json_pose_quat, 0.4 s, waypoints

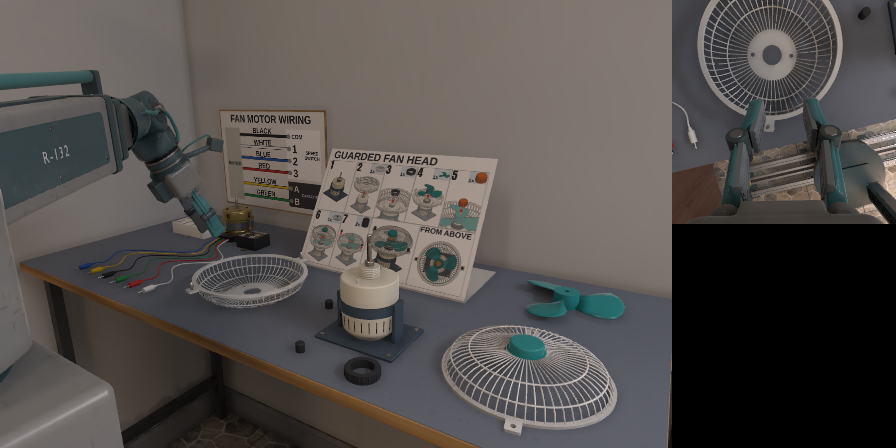R 564 262 172, 45 -10 -89, -21 -98 0, 36. Base. Camera 0 -428 412, 79 56 -27, 57 -82 -2
{"arm": {"position": [0.564, 0.262, 0.172], "rotation": [0.028, 0.966, -0.102, 0.237], "gripper": 0.036}, "base": [0.000, 0.000, 0.000]}

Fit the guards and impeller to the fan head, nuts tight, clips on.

{"arm": {"position": [0.505, 0.307, 0.082], "rotation": [0.043, 0.943, -0.128, 0.305]}}
